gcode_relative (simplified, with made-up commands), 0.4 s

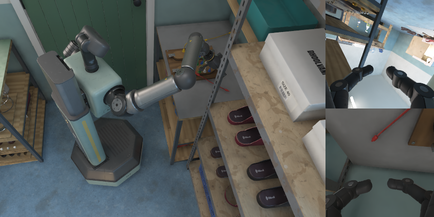R 691 -368 934, 50 -43 -75, 47 86 -18, 23, tips 0 -21 129, 23 102 130, 0 19 131, -23 103 129. L -82 306 407, -99 -9 -7, 11 -95 -30, 21, tips 0 20 145, 23 -101 130, 0 -19 147, -23 -102 129. Base. Camera -275 -877 2089, 38 39 -84, 76 -65 4

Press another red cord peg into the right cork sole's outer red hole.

T1 G91 G1 X14.1 Y-34.1 Z-52.6 A15.4 B1.9 C-25.6 S22.3
T2 G91 G1 X0.0 Y0.0 Z0.0 A0.0 B0.0 C0.0 S20.9
